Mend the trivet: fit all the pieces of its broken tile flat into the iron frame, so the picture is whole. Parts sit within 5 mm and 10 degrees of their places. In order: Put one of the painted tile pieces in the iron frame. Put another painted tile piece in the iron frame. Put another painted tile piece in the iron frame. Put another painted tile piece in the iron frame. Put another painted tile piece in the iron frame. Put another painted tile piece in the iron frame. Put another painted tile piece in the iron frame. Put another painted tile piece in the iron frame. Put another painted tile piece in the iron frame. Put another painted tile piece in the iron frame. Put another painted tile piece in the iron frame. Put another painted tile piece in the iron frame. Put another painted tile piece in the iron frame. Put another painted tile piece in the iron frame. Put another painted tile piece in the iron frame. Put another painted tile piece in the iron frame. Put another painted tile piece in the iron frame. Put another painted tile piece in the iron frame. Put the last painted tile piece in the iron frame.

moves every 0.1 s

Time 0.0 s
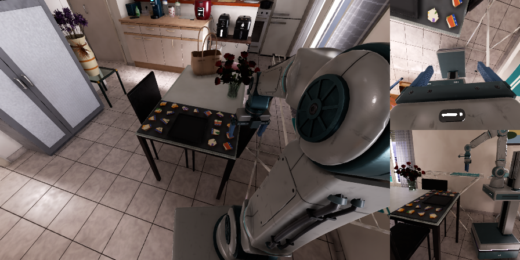C547 R550618349500600500600500503110e535520272

hold
B500500502
B500500509
B500500518
B500500529
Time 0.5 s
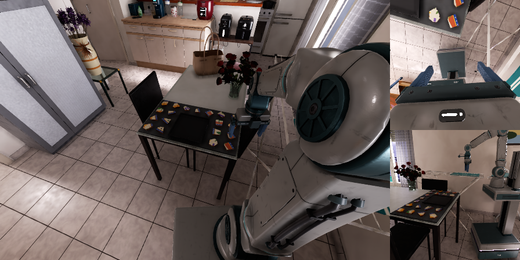C547 R550618349500600500600500503110e535520272

R499500500 B500500538
B500500546
B500500554
B500500561
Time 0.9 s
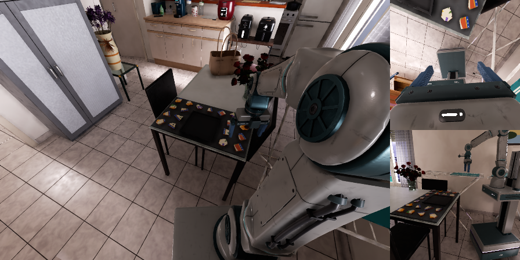C547 R550618349500600500600500503110e535520272

B500500567
B500500573
R499500500 B500500578
B500500583
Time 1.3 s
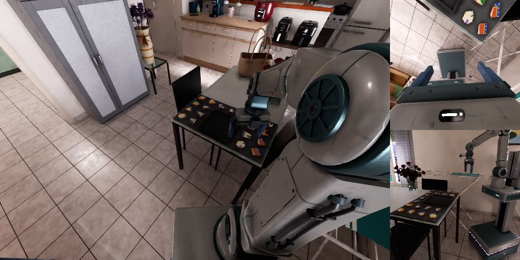C547 R550618349500600500600500503110e535520272

B500500586
B500500588
B500500589
B500500589
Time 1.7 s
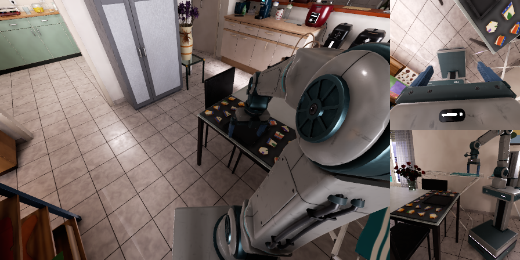C547 R549618349500600500600500503110e535520272

B500500588
B500500586
B500500583
B500500579
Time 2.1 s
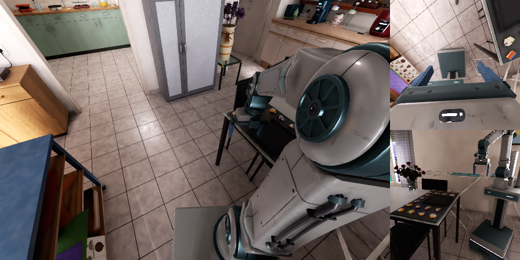C547 R549618349500600500600500503110e535520272

B500500574
B500500568
B500500561
B500500553
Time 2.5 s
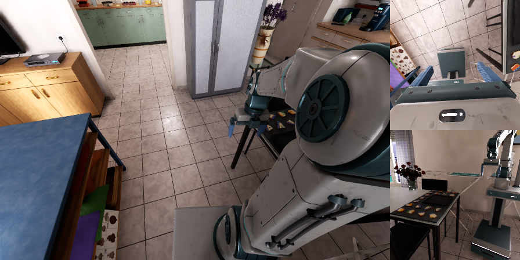C547 R549618349500600500600500503110e535520272

R501500500 B500500545
B500500537
B500500528
B500500518
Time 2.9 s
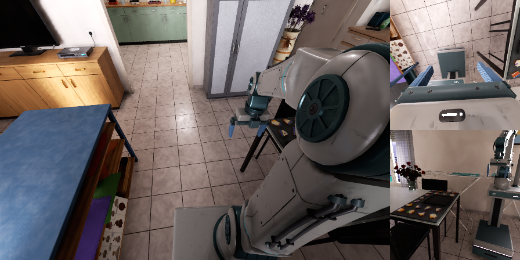C547 R550618349500600500600500503110e535520272

R501500500 B500500509
B504500499
B513500487
B525499473
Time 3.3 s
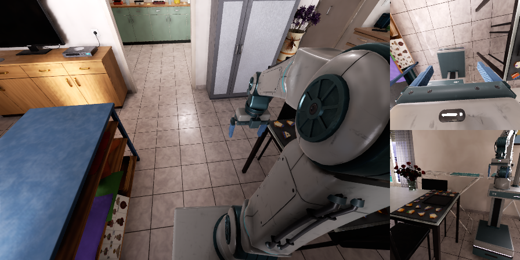C547 R550618349500600500600500503110e535520273

B537499460
R501500501 B547498450
B556497443
R501500501 B563496435
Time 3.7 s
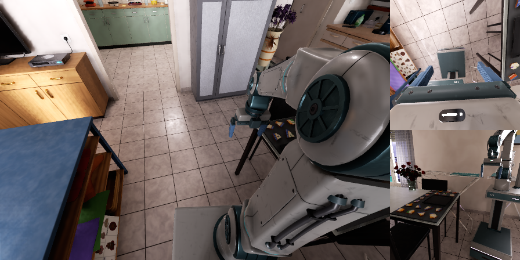C547 R550618349500600500600500503110e535520272

B568496432
B570495430
R501500500 B570495429
B567495432
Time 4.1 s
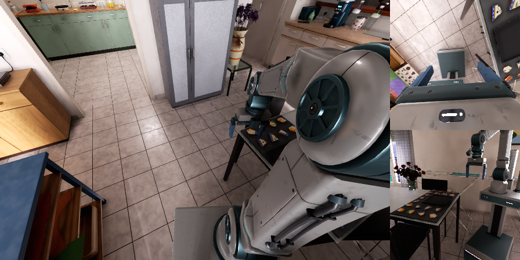C547 R550618349500600500600500503110e535520272

B563496439
B556497445
B548498453
B537498462
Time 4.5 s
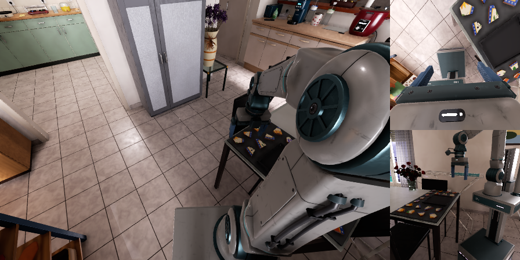C547 R550618349500600500600500503110e535520272

B526499474
R499499499 B514499487
B504499496
B500499492
